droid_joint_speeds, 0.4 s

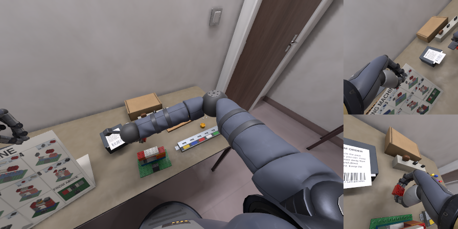R joints 82 5 -103 99 45 -92 113, 494 56 73, 0 0 -100, 97 -25 0, 26, tips 15 26 124, 24 68 125, 6 68 125, -10 41 57, -22 41 52. L joints 138 93 -107 132 85 -85 40, 398 360 321, 0 0 -100, -100 0 0, 0, tips 15 -41 124, 23 -50 125, 6 -49 125, -10 -41 60, -22 -40 55. Torso joints 627. Base. Head -13 46. Camera 129 -18 599, 68 -16 -72, -23 -97 0

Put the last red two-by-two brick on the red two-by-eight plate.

[0.22, 0.54, 0.06, 0.95, 0.02, 0.02, -0.25, 0.88, 0.000, 0.000, 0.000, 0.000, 0.000, 0.000, 0.000, 0.000, 0.000, -0.001, 0.003, -0.003, 0.000, 0.000, 0.000, -0.01, 0.01, -0.01, 0.00, -0.01, 0.01, -0.01, 1.00, 0.000, 0.000, 0.000, 0.000, 0.000, 0.000, 0.000, 0.000, 0.000, 0.000, 0.000, 0.000, 0.000, 0.000, 0.000, 0.004, 0.000, 0.000, 0.000, 0.00, 0.00]
